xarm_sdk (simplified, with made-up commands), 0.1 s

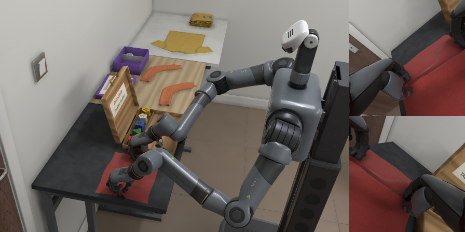R 614 125 14, 4 3 -100, 100 6 4, 7, tips 18 38 121, 25 61 123, 6 62 123, -13 41 63. L 611 316 16, 6 -3 -100, -100 -6 -6, 15, tips 18 -34 122, 25 -66 125, 6 -65 125, -13 -40 65. Base. Camera 180 1256 1102, 20 -79 -58, -96 -28 5
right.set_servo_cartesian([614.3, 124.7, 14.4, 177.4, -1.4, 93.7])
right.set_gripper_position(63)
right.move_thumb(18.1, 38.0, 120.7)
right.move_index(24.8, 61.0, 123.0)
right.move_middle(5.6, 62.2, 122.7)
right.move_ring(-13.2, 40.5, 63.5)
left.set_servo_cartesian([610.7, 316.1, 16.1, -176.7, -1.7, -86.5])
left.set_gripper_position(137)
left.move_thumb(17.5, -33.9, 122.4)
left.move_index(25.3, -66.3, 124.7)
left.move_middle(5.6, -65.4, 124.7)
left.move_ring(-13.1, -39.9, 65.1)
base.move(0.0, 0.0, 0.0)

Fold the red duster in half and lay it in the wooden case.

right.set_servo_cartesian([616.4, 124.1, 12.3, 177.2, -1.4, 93.6])
right.set_gripper_position(0)
right.move_thumb(18.5, 43.8, 119.1)
right.move_index(24.5, 59.5, 122.8)
right.move_middle(5.6, 59.5, 122.4)
right.move_ring(-13.2, 40.5, 61.1)
left.set_servo_cartesian([611.1, 316.5, 11.6, -176.8, -1.7, -86.5])
left.set_gripper_position(79)
left.move_thumb(17.5, -38.9, 121.4)
left.move_index(25.3, -61.3, 123.7)
left.move_middle(5.6, -61.4, 122.7)
left.move_ring(-13.1, -40.9, 64.1)
base.move(-0.2, 0.0, 0.0)
